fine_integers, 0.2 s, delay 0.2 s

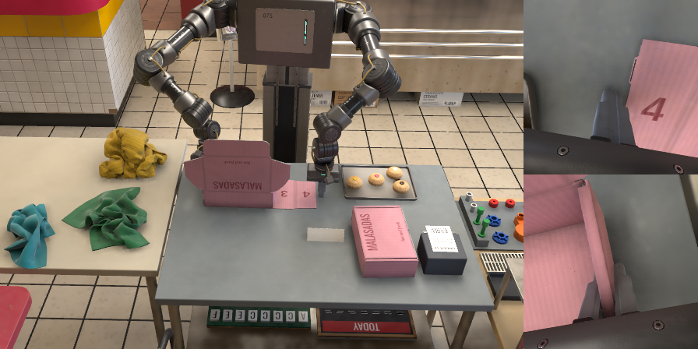R 556 -230 808, 43 3 -90, 8 -100 0, 9. L 523 182 795, -2 0 -100, 3 -100 0, 0. Camera 2071 164 2092, -78 -10 -62, -13 99 0
55631,-22953,80789,-30467,-1270,-6932,914,52271,18185,79456,31406,453,-366,0

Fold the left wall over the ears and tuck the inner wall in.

55554,-22870,79886,-30450,-1272,-6805,0,52444,17281,78906,31398,454,-354,10
